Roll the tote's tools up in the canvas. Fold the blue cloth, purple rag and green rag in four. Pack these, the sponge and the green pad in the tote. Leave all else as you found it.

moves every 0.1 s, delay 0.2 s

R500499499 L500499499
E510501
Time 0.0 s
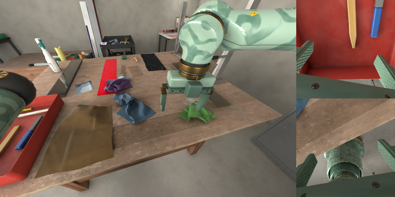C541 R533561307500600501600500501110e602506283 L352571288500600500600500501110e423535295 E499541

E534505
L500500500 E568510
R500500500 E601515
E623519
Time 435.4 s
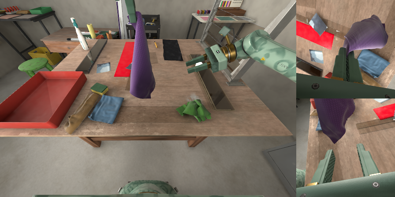C550 R549562347413547511509494599040e627543275 L494520347506591541502541409002e432499293 E500550

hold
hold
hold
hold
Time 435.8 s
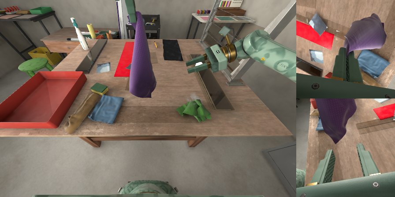C550 R549562347413547511509494599040e627543275 L494520347506591541502541409002e432499293 E500550

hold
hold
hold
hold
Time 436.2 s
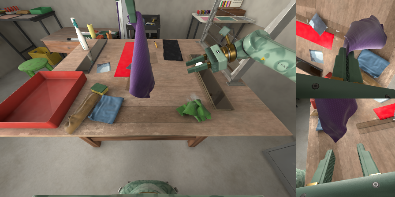C550 R549562347413547511509494599040e627543275 L494520347506591541502541409002e432499293 E500550

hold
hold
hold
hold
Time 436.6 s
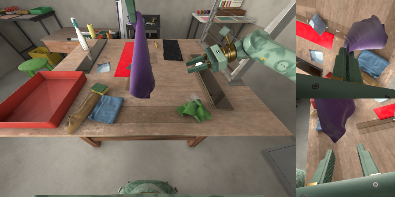C550 R549562347413547511509494599040e627543275 L494520347506591541502541409002e432499293 E500550

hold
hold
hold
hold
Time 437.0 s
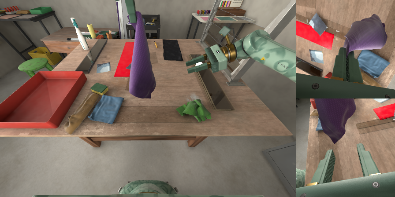C550 R549562347413547511509494599040e627543275 L494520347506591541502541409002e432499293 E500550

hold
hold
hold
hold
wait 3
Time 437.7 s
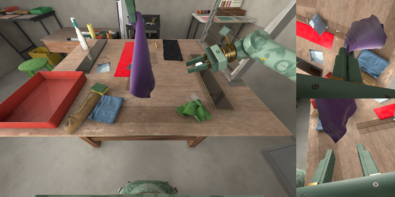C550 R549562347413547511509494599040e627543275 L494520347506591541502541409002e432499293 E500550

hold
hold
L500499499500504501500
L501499499501507503500
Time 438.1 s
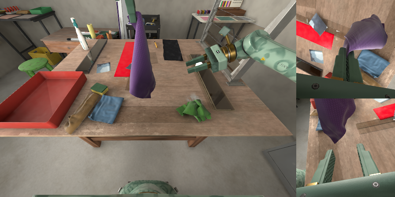C550 R549562347413547511509494599040e627543275 L494520347506591541502541409002e432499293 E500550

L502500500501511505500
L503500500501515507500
L502499499501517507500
L502499499502516507500
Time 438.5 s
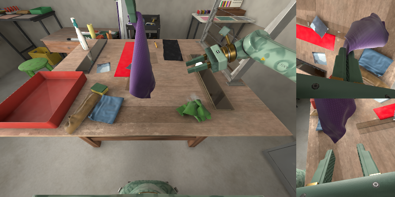C550 R549562347413547511509494599040e627543275 L494520347506591541492541409002e433500294 E500550

L502499499502516507500
L503500499501516508500
L503500500501517508500
L502500500501517507500
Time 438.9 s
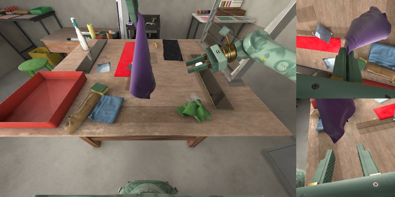C550 R549562347413547511509494599040e627543275 L495520347507591541467541415002e434502295 E500550

L502499499501516507500
L502499499502516507500
L503500499502516507500
L502500499501517507500
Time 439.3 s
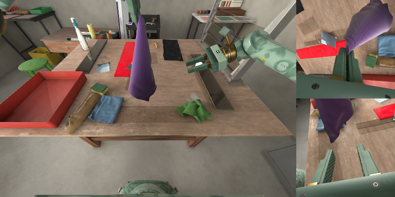C550 R549562347413547511509494599040e627543275 L496520347507591540444537426002e436504296 E500550

L502499499501517508500e507507504
L502499499501516508500
L503500500502516507500
L503499500502516507500
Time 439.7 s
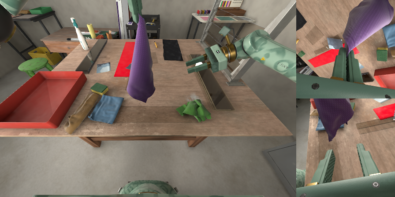C550 R549562347413547511509494599040e627543275 L497520347507591540424531443002e437506297 E500550

L502499499501516507500
L502499499501516508500
L503500499502517508500
L503499499502517507500
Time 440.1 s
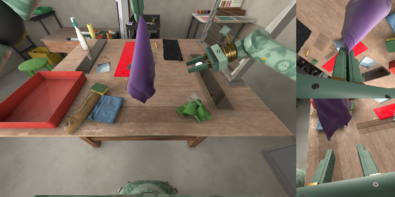C550 R550561347413547511509494599040e627543275 L498520347507591541410524463002e439508298 E500550

L502499499501516507500
L502499499501516508500e504499500
L503500499501516508500
L503499499501517507500
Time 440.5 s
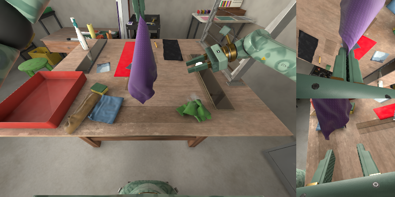C550 R549561347413547511509494599040e627543275 L499520347507591541402514486002e441510299 E500550

L503500499501517507500e501501500
L502499500502516507500
L501499499502513506500e499496499
L501499499501509504500
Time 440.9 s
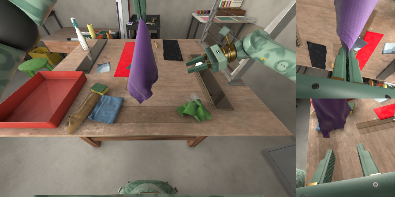C550 R549562347413547511509494599040e627543275 L501520347507591540401503510002e443510299 E500550

L500499499500505502500
hold
hold
hold
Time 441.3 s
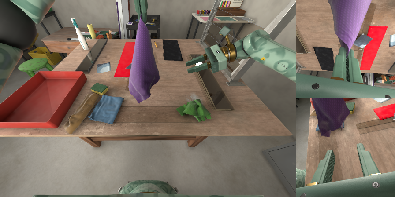C550 R549562347413547511509494599040e627543275 L501520347507591540403497524002e443510299 E500550

L500499499
hold
hold
hold
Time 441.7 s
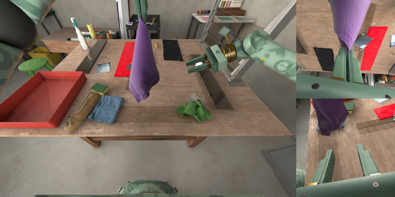C550 R549562347413547511509494599040e627543275 L501520347507591540403497524002e443510299 E500550

hold
hold
hold
hold
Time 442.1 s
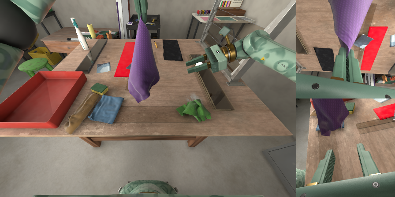C550 R549562347413547511509494599040e627543275 L501520347507591540403497524002e443510299 E500550

hold
hold
hold
hold
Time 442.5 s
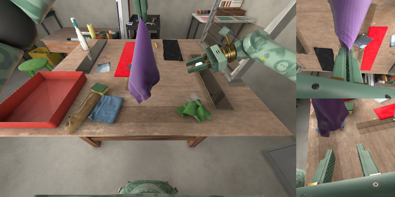C550 R549562347413547511509494599040e627543275 L501520347507591540403497524002e443510299 E500550

hold
hold
L501499500501503502500
L502499500501507504500
L503500500501512505500e502498500
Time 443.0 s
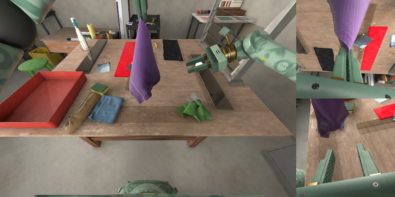C550 R549562347413547511509494599040e627543275 L501520347507591540403497524002e443510299 E500550

L503500500501515506500
L502499500501516507500
L503499500501516508500
L504499500502516508500e503497500
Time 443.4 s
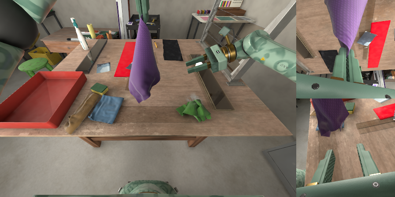C550 R549562347413547511509494599040e627543275 L502520347507591540409489541002e444510299 E500550

L504499500502516507500
L503499500502517507500
L503500500501517507500e504502501
L503500500501516508500
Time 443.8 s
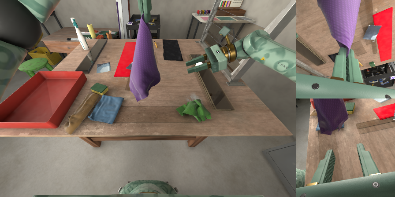C550 R549562347413547511509494599040e626543275 L504520348506591541421479558002e446509299 E500550

L504499500501516508500e504497499
L504499500502516507500e504501500
L503499500502516507500
L503500500501517507500
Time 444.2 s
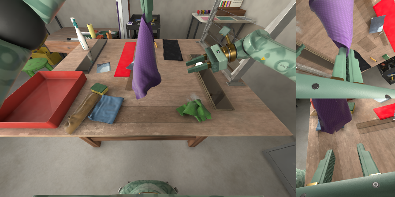C550 R549562347413547511509494599040e627543275 L505520348506591540440471574002e448509299 E500550

L504500500501517508500e503498499
L504499500501516508500
L504498500502516507500
L504499500501516507500
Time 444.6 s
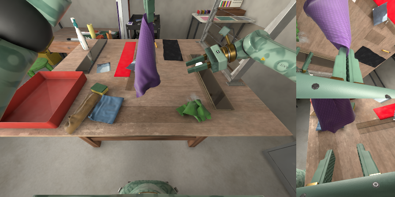C550 R549562347413547511509494599040e627543275 L507520348507591541463465586002e449510299 E500550

L503500501501516507500
L503499500501516508500
L504499500502516508500
L504499500502516507500
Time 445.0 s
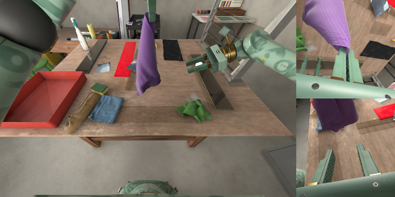C550 R549562347413547511509494599040e627543275 L508520349506591540487461591002e452511299 E500550

L504500500501517507500
L503500500501517507500
L503499500501516507500
L503499500501513506500
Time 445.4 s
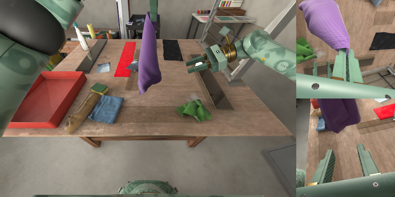C550 R549562347413547511509494599040e627543275 L510520349507591541513459590002e455513300 E500550

L502499500501509505500
L501500500501505503500
hold
hold
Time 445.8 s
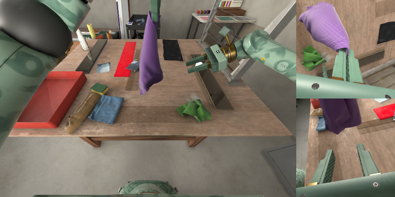C550 R549562347413547511509494599040e626543275 L511520349506591541535460585002e458514300 E500550

hold
hold
hold
hold
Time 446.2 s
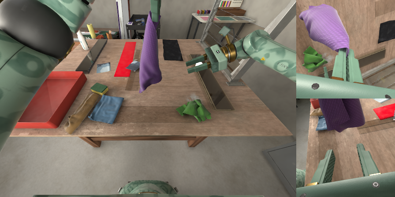C550 R549562347413547511509494599040e627543275 L511520349506591541535460584002e458514300 E500550

hold
hold
hold
hold
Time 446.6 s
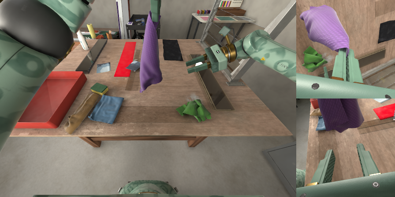C550 R549562347413547511509494599040e627543275 L511520349506591541535460584002e458514300 E500550

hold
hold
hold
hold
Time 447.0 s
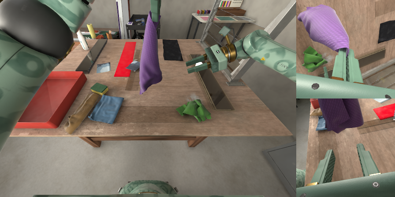C550 R549562347413547511509494599040e627543275 L511520349506591541535460584002e458514300 E500550

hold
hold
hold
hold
